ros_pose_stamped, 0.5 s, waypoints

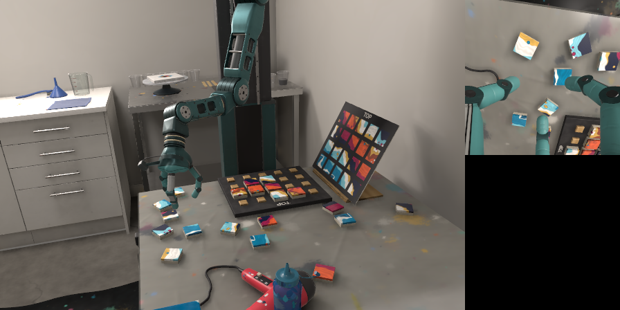R 412 -318 175, 0 1 -100, -94 35 1, 70, tips 0 -44 152, 37 22 152, -38 22 152. Base. Camera 1448 -313 705, -92 14 -37, 18 98 -6
pose: {position: {x: 0.4116, y: -0.3175, z: 0.1749}, orientation: {x: -0.572, y: 0.820, z: 0.004, w: 0.000}}
gripper: {position: 0.0704}
thumb: {thumb_x: 0.0000, thumb_y: -0.0436, thumb_z: 0.1525}
index: {index_x: 0.0374, index_y: 0.0216, index_z: 0.1521}
middle: {middle_x: -0.0378, middle_y: 0.0218, middle_z: 0.1522}
base: {forward: 0.0000, left: 0.0000, turn_left: 0.000}

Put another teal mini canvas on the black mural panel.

pose: {position: {x: 0.4607, y: -0.3609, z: 0.1949}, orientation: {x: -0.479, y: 0.878, z: -0.003, w: 0.000}}
gripper: {position: 0.0712}
thumb: {thumb_x: 0.0000, thumb_y: -0.0441, thumb_z: 0.1525}
index: {index_x: 0.0376, index_y: 0.0218, index_z: 0.1522}
middle: {middle_x: -0.0386, middle_y: 0.0220, middle_z: 0.1522}
base: {forward: -0.0004, left: 0.0000, turn_left: 0.000}
